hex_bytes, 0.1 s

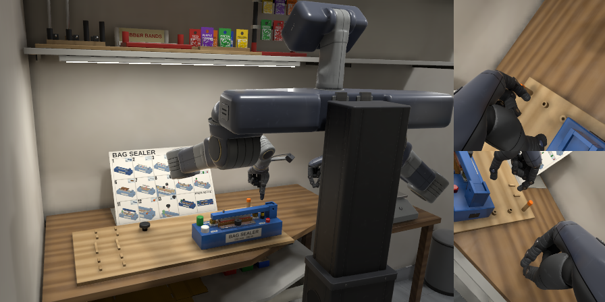R 364 477 1380, 0 100 0, -89 0 46, 0, tips 10 46 123, 19 54 124, 6 44 68, -10 41 60, -22 40 54. L 151 514 1369, 0 100 -1, -3 -1 -100, 35, tips 15 -14 124, 15 -85 125, 6 -44 74, -10 -40 66, -21 -39 60. Base. Camera 657, 1 25 97, 100 -3 0

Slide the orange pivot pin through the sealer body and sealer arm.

800800800800800800FF18008008008008008008008008008008008008008008007977078548008198E1C7D8017DF8018018337FD800800800800800800800800800800800800
